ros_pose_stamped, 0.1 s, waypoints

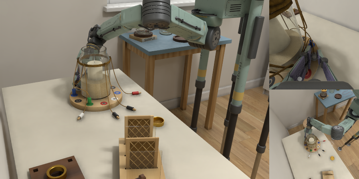R 779 -34 49, 54 59 -60, 73 -69 -2, 17. Base. Camera 965 988 522, -35 -83 -44, -93 38 2
pose: {position: {x: 0.7786, y: -0.0345, z: 0.0485}, orientation: {x: -0.824, y: -0.350, z: -0.405, w: 0.186}}
gripper: {position: 0.0175}
base: {forward: 0.0000, left: 0.0000, turn_left: 0.000}

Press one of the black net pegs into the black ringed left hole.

pose: {position: {x: 0.7760, y: -0.0383, z: 0.0535}, orientation: {x: -0.823, y: -0.354, z: -0.404, w: 0.187}}
base: {forward: -0.0001, left: -0.0008, turn_left: 0.000}
